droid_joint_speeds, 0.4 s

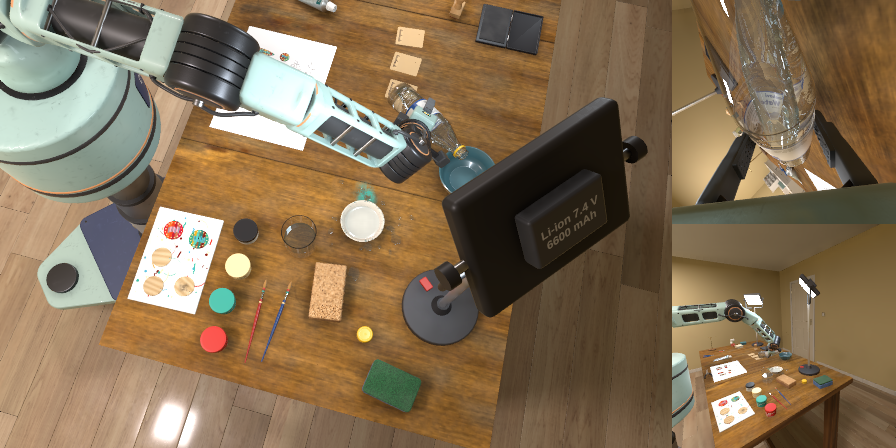R joints 55 79 20 61 -137 -50 -17, 650 -378 966, 60 48 -63, -63 -20 -75, 59. Torso joints 345. Camera 192 -790 1980, 16 27 -95, 86 -50 0

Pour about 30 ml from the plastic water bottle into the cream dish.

[0.00, 0.03, -0.01, -0.09, 0.01, -0.15, 0.11, 0.34, 0.000]
